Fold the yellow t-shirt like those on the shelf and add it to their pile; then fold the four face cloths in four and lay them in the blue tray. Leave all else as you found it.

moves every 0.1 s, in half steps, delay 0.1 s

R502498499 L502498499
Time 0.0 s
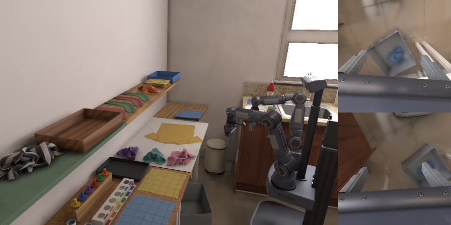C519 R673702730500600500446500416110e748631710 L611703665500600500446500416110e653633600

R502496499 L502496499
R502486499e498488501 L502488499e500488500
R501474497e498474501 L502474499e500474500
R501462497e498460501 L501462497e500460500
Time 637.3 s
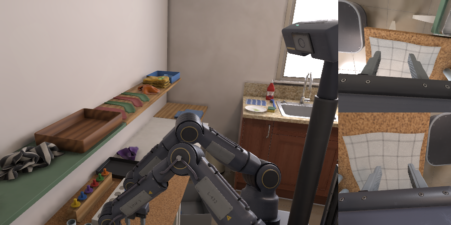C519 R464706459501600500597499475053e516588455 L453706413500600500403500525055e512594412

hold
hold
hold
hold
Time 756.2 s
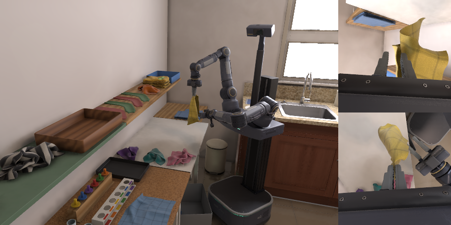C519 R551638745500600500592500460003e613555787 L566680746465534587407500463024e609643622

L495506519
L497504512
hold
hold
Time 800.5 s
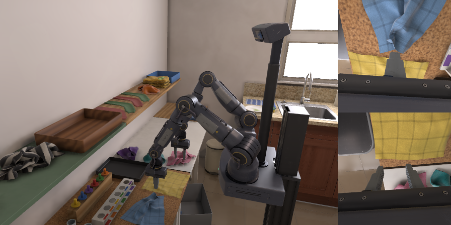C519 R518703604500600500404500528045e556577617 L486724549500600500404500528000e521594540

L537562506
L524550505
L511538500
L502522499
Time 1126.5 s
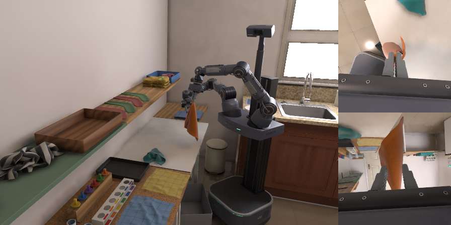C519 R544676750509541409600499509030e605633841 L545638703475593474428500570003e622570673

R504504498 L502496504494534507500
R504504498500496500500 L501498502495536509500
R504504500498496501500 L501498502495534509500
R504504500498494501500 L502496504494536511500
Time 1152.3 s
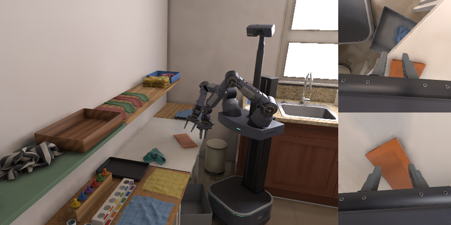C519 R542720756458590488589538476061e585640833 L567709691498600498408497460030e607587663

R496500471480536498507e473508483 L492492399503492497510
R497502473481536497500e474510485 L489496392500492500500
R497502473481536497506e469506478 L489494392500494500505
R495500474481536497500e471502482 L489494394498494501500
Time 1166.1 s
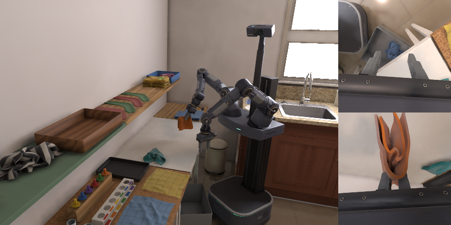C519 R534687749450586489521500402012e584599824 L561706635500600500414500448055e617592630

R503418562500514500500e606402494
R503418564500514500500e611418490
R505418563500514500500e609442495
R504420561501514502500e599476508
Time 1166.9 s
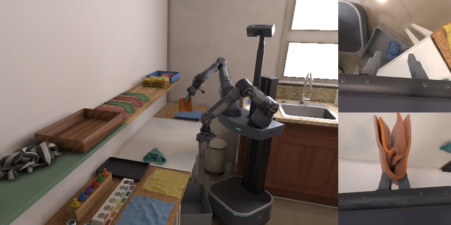C519 R535652776449586499502500400011e623584827 L561706635500600500414500448055e617592630

R499412559500514500500e540516511
R493406555500514500500e525506502
R490404552500516500500e514498498
R490402552501516502500e508492494
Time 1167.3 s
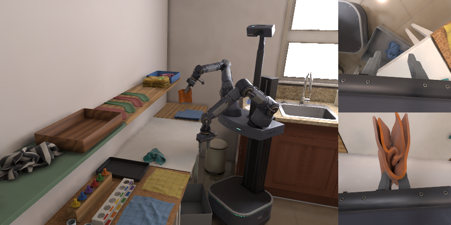C519 R534633787449586503493499400011e629587829 L561706635500600500414500448055e617592630

R490404552501514502500e502486490
R490406552500514500500e497482488
R490402552500514500500e493476483
R490402552503514501500e490474481
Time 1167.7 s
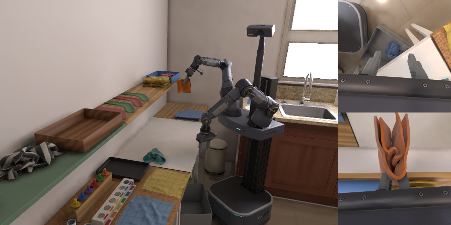C519 R531614798449586507484499401011e629584827 L561706635500600500414500448055e617592630

R492402551503514501500e486472478
R492404551500514500500e482468473
R492406551500514500500e479466470
R491410550501512502500e476466469
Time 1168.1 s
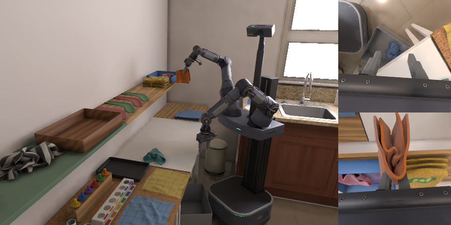C519 R529597808450586511477499403011e626578822 L561706635500600500414500448055e617592630

R495442530503508501500e482476479
R501474513
R503496501
hold
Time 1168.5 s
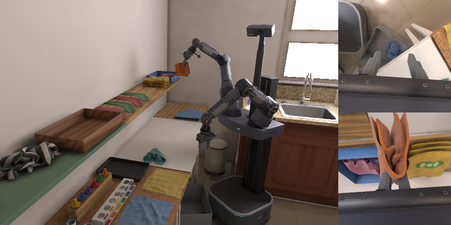C519 R528587813451586514473500404011e624575819 L561706635500600500414500448055e617592630

hold
hold
R504498498498502501500
hold
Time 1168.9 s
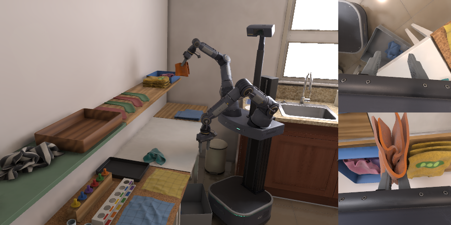C519 R528587813451586514473500404011e624575819 L561706635500600500414500448055e617592630

R504498500500502500500
hold
hold
hold
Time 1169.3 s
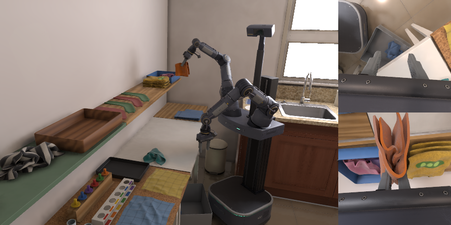C519 R528587813451586514473500404011e624575819 L561706635500600500414500448055e617592630

R504496498
hold
hold
hold
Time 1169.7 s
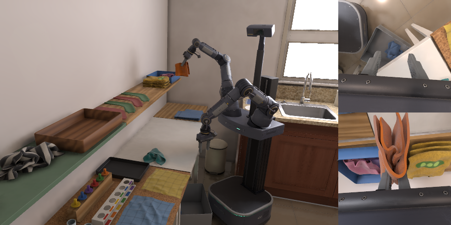C519 R528587813451586514473500404011e624575819 L561706635500600500414500448055e617592630

hold
hold
hold
hold
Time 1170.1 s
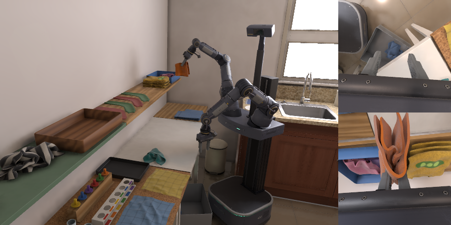C519 R528587813451586514473500404011e624575819 L561706635500600500414500448055e617592630

hold
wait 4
R488492529503502503500
R473486559504502505500
R462484575507502506500e472498497
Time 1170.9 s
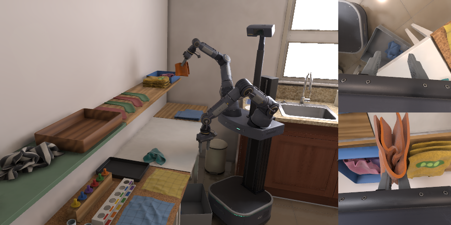C519 R525586819450585515472501404011e622574818 L561706635500600500414500448055e617592630

R462482575507502506500
R464482574507502506500
R466482573507502506500
R464482574507502506500
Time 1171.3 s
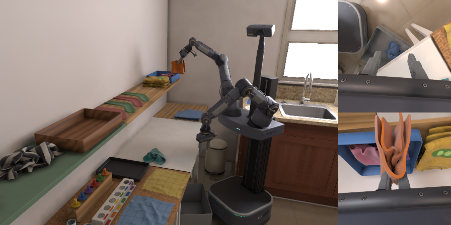C519 R517583834447583518472504404011e615574818 L561706635500600500414500448055e617592630

R460484574509500505500e444514500
R445498565508500503500e425524502
R427514559509502501500
R418522552511502500500
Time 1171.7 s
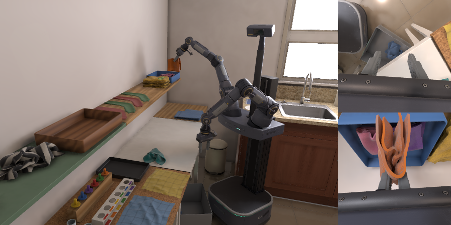C519 R508582847446581521472507404011e600579817 L561706635500600500414500448055e617592630

R422520546511502500500
R441526530508502499500
R467534505508502499500
R483538492
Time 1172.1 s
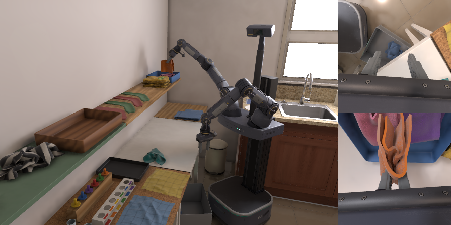C519 R493588854447581526472512405011e585584814 L560706635500600500414500448055e617592630

R488538488506500499500
R488536481
R492536475506500498500
R495534472507500497500
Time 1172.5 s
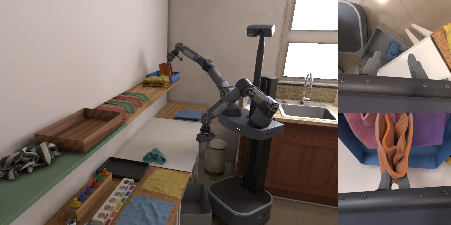C519 R490596851447580529472516405011e589585818 L561706635500600500414500448055e617592630

R497530473508500499500
R496530471508500499500
R494532466510498498500
R492534462511498495500
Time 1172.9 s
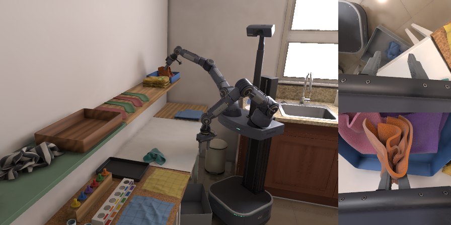C519 R488603846448579533472521406011e591585819 L561706635500600500414500448055e617592630

R494532461511500495500
R494528461510500498500
R495526463
R494522466504500498500
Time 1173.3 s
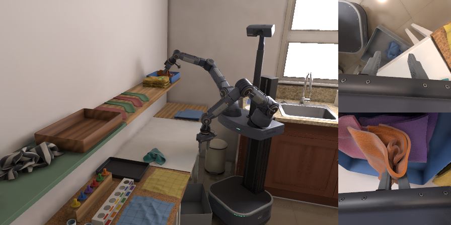C519 R486610838450577539473528408011e591584818 L561706635500600500414500448055e617592630

R493522464504500498500
R495516474
R501506487
R503498497502500499500
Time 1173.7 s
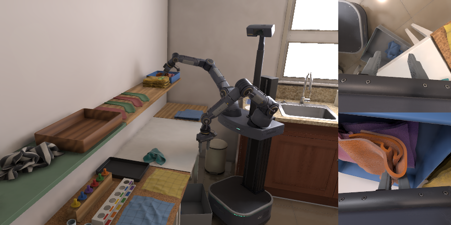C519 R484614832450577540473530408011e590584818 L561706635500600500414500448055e617592630

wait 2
R504498500
hold
R504496500502500499508
hold
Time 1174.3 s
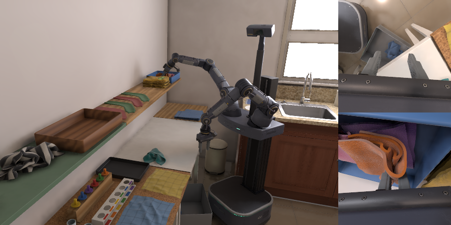C519 R484614832451577540473530409011e589584817 L561706635500600500414500448055e617592630

R504498498500500500510
R504498498501500502509
R504498498501500502509
hold
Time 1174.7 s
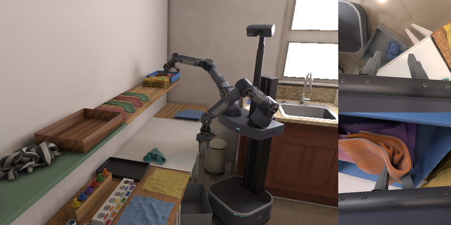C519 R484614832450577540473531409021e590584817 L561706635500600500414500448055e617592630

hold
hold
hold
hold
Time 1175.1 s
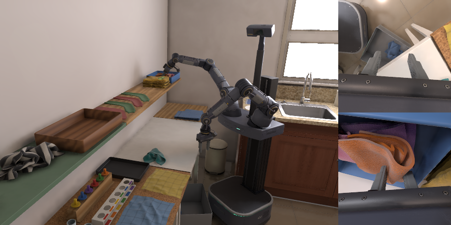C519 R484614832450577540473531409030e590584817 L561706635500600500414500448055e617592630

R506494498
R509486492
R513478486500500500505
R514474483
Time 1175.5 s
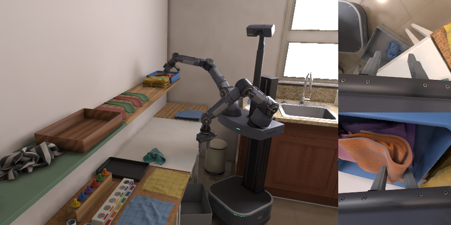C519 R485612831451577541473531409030e591583817 L561706635500600500414500448055e617592630

R516472482498500501506
R517468480496500502500
R521462478494500501508
R520460476492500501500
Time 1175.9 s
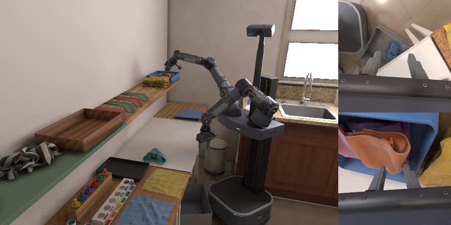C519 R488605826450578538473528408038e593580815 L561706635500600500414500448055e617592630

R527458486490498502504
R541456515483496501500
R557450541477494497504e529504518
R562448554474494496500
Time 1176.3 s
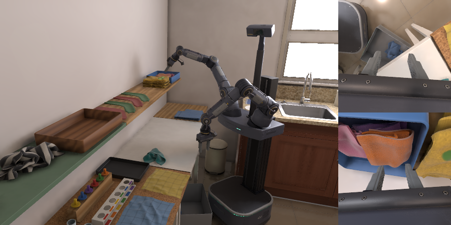C519 R497596830450582526476516404046e598578816 L561706635500600500414500448055e617592630

R562448554474494496504
R561448552475494498500
R556454546479494496500
R536472528488496497500
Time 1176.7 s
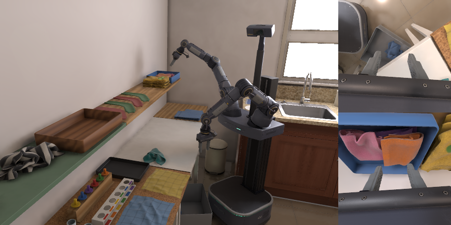C519 R508586840451586510480500402050e600579818 L561706635500600500414500448055e617592630

R514490507496498500500
hold
hold
R522496460501494497497
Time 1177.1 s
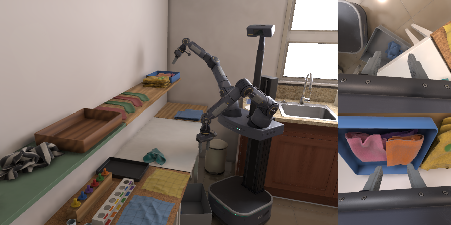C519 R508586840451586509481499402050e600579818 L561706635500600500414500448055e617592630

R540496420500486496500
R551494396501482493500e555482501
R552496397499482494494e542490502
R550498398497480493500e535494500
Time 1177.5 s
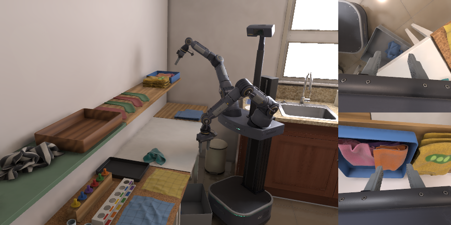C519 R517586822453588505491501400042e610576818 L561706635500600500414500448055e617592630

R550500398497480493500e529494501
R553498395499480494500e522494501
R553498395499482494500e515498500
R547508402499482492500e506500499
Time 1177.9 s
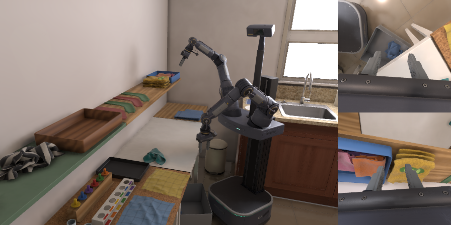C519 R527586799457590498506500400042e616575818 L561706635500600500414500448055e617592630

R541520407501482491497
R538528410502482490500
R537530408502482490500e492498497
R536528411501482491500e487496495
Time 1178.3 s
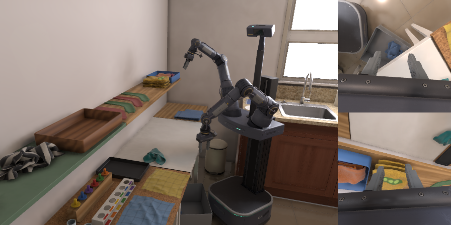C519 R533591783463593495517501401042e616574818 L561706635500600500414500448055e617592630

R536528411501482491500e487494490
R537526413502482490500e487488486
R538526410502482490500e485486480
R536526411502482490500e484482478
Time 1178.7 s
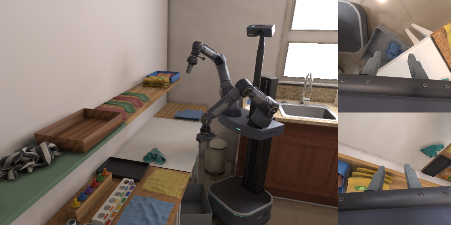C519 R541598763471595492531501405039e613572815 L561706635500600500414500448055e617592630

R537528413501482491500
R537528413501482493500
R537528413503482492500
R537528413502482490500
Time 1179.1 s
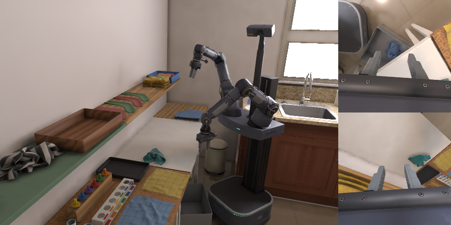C519 R547603747477597491541501409039e611567809 L561706635500600500414500448055e617592630

R533530414501484491500
R516546421500488496500
R497562432500492500500
R486572436498494501500
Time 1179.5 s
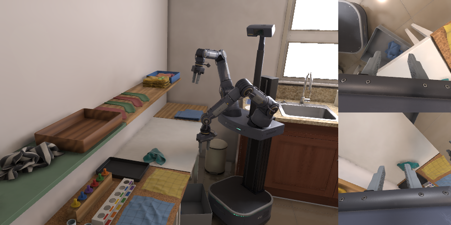C519 R550612731482598490549501413039e610561798 L561706635500600500414500448055e617592630

R483574435
R481574436497496503500
R481574436
R482572438499496503500
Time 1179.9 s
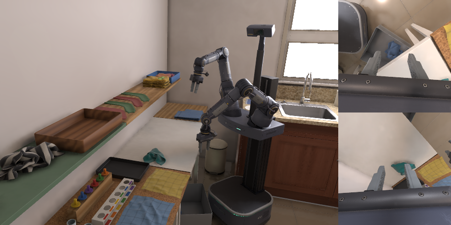C519 R546628718481598489552500414039e610554780 L561706635500600500414500448055e617592630

R484574437499496503500e496484384
R481574436497496503500
R481574436497496503500
R481572436498496501500
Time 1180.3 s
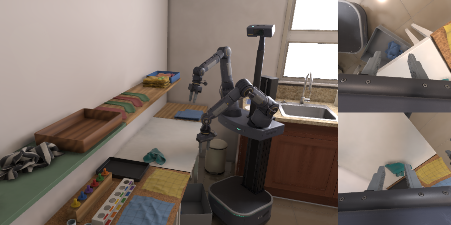C519 R542644704480597488554500416039e608552757 L561706635500600500414500448055e617592631

R480570439499496503500
R471570443496498506500
R461570445494500507500
R456568449493502509500
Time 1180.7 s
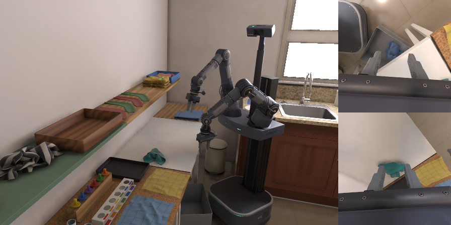C519 R535660691478596486555500416039e601556739 L561706635500600500414500448055e617592631

R454568448493502509500
R456568449493502509500
R455568450493504509500
R455566450493504509500
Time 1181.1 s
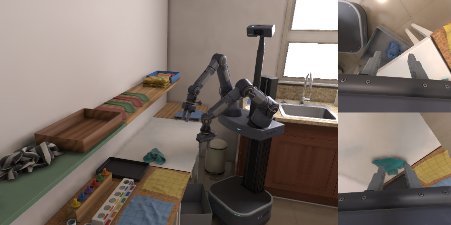C519 R527673682472594483553500415039e592565725 L561706635500600500414500448055e617592631

R456566449493502509500
R455568450495502509500
R456568447495502509500
R456568447493504509500
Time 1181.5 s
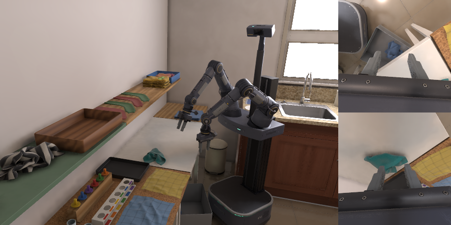C519 R516689669466592480551500414039e583577713 L561706635500600500414500448055e617592631

R456568447494504511500
R455566450494504511500
R455566450493502509500
R455566452493502509500
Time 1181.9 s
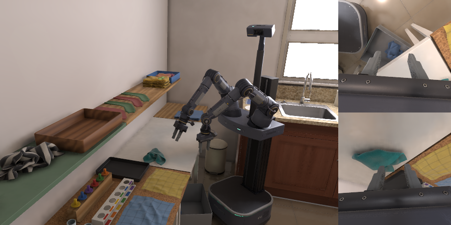C519 R507703659459589477549500413039e578593703 L561706635500600500414500448055e617592631

R458564453495502509500
R473540468496502506500
R490512487
hold
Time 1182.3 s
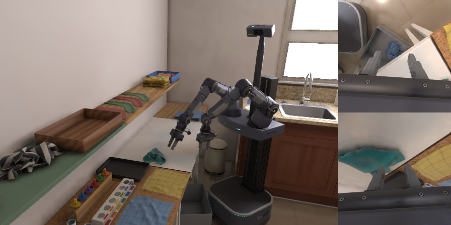C519 R502711653456587476548500412039e575604698 L561706635500600500414500448055e617592631

hold
hold
hold
R499498503
hold
